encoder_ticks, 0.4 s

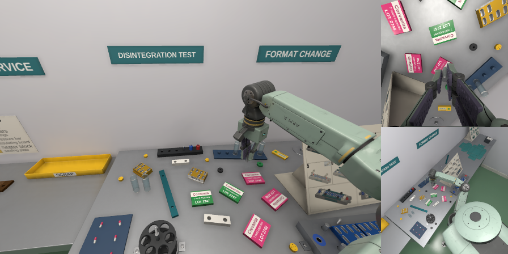R joints 65 110 -77 97 -75 98 -100, 726 -130 166, 9 -8 -99, 71 70 0, 9. Torso joints 605. Base. Camera 246 15 541, 86 14 -49, 16 -99 0
2788,3303,1172,3147,1194,3167,911,9,605,0,0,2048

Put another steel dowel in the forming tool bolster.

2943,3303,1171,3146,1196,3184,1018,0,605,0,0,2048
